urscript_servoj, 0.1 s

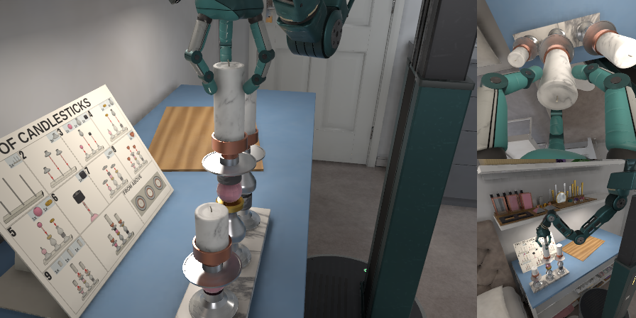R joints -71 42 101 -14 -105 -168, 268 471 1121, 0 0 -100, -64 -77 0, 46, tips 0 -30 152, 28 16 153, -27 16 152. Torso joints 757. Base. Camera 112 1040 1285, 21 -87 -45, -97 -24 1
servoj([-1.2423, 0.7360, 1.7654, -0.2421, -1.8271, -2.9237])
rq_move(175)
set_thumb([0.000, -0.030, 0.152])
set_index([0.028, 0.016, 0.153])
set_middle([-0.027, 0.016, 0.152])
set_torso([0.757])
set_base([0.000, 0.000, 0.0000])

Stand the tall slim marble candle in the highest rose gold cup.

servoj([-1.2427, 0.7907, 1.7751, -0.2472, -1.8878, -2.9398])
rq_move(170)
set_thumb([0.000, -0.031, 0.152])
set_index([0.030, 0.017, 0.153])
set_middle([-0.029, 0.017, 0.152])
set_base([0.000, 0.000, 0.0002])
